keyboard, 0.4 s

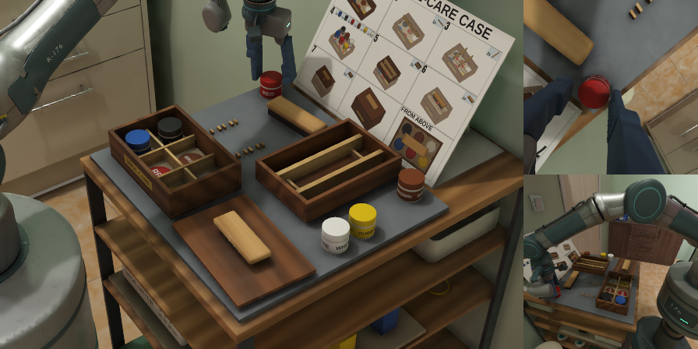R 1 977 1502, 0 100 0, -91 1 41, 56. Base. Camera 1035, 0 64 77, 100 0 0

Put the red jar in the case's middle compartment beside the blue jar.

> d1 f3 s1 x40
